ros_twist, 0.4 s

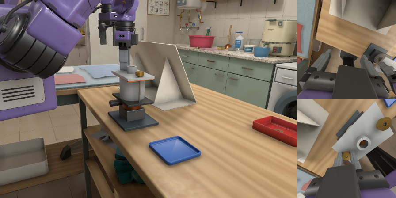R 421 -59 191, 0 0 -100, -76 -65 0, 26. L 491 145 259, 0 0 -100, 0 -100 0, 94. Base. Camera -65 -711 328, 65 70 -31, 74 -68 2

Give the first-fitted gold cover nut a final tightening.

right_twist: {linear: {x: 0.000, y: 0.000, z: 0.000}, angular: {x: -0.02, y: 0.00, z: -0.01}}
right_gripper: {position: 0.039}
left_twist: {linear: {x: 0.000, y: 0.000, z: 0.000}, angular: {x: 0.00, y: 0.00, z: 0.00}}
left_gripper: {position: 0.094}
cmd_vel: {linear: {x: 0.000, y: 0.000}, angular: {z: 0.000}}
